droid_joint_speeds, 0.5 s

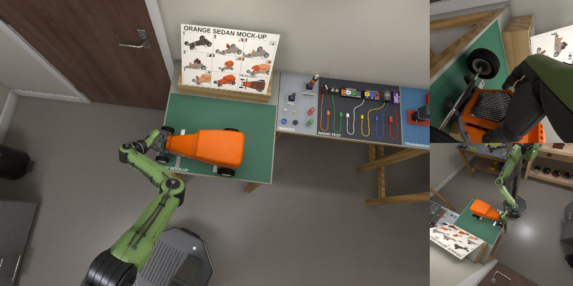R joints -9 51 79 -94 53, 237 -636 951, -67 -23 -70, 32 -95 0, 51, tips 15 2 124, 15 92 125, 6 44 74, -10 40 65. Torso joints 869. Base. Camera -116 -421 2220, 11 -24 -97, -90 -43 0

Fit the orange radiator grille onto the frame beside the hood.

[0.01, 0.04, 0.11, -0.13, -0.02, 0.47, 0.000, 0.000, 0.000, 0.000, 0.000, 0.000, 0.000, 0.000, 0.000, 0.000, 0.000, 0.000, 0.000, 0.000, 0.000, 0.000]
